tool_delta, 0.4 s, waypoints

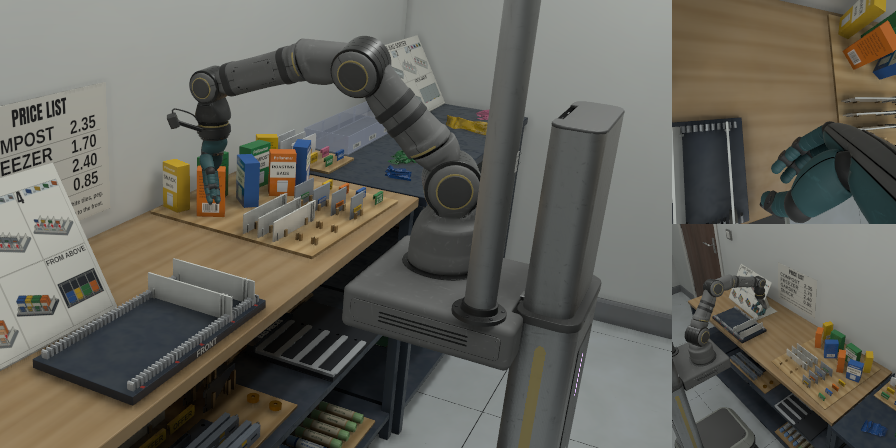R -208 551 1525, 17 80 -58, -11 60 79, 19, tips 11 23 104, 18 54 105, 3 54 105. Base. Camera 757, 2 36 93, 100 -6 0

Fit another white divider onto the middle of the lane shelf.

R424614417491503434499t500500500i500501500m500500500 B500500500
